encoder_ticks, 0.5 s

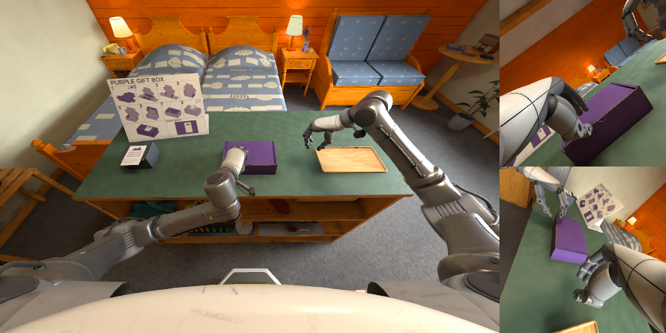R joints 31 50 -18 114 74 -80 -14, 604 -261 152, 0 0 -100, 51 86 0, 22, tips 15 31 134, 25 69 135, 6 70 135, -11 70 131. L joints 25 27 -63 123 -27 -77 67, 552 26 112, 50 -9 -86, -84 16 -51, 25, tips 15 -29 134, 25 -70 136, 6 -71 136, -11 -72 131. Torso joints 794. Base. Head 0 52. Camera 131 -2 631, 61 0 -79, 0 -100 0
2395,2615,1840,3349,2890,1134,1884,22,15,31,134,25,69,135,6,70,135,-11,70,131,2330,2356,1335,3448,1741,1172,2810,25,15,-29,134,25,-70,136,6,-71,136,-11,-72,131,794,0,0,2048,2047,2640

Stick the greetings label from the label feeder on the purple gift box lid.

2396,2615,1840,3349,2890,1133,1884,23,15,31,134,25,70,136,6,70,135,-11,70,132,2202,2546,1418,3506,1652,1322,2905,21,15,-32,134,25,-69,136,6,-69,135,-11,-70,131,794,0,0,2048,2046,2640
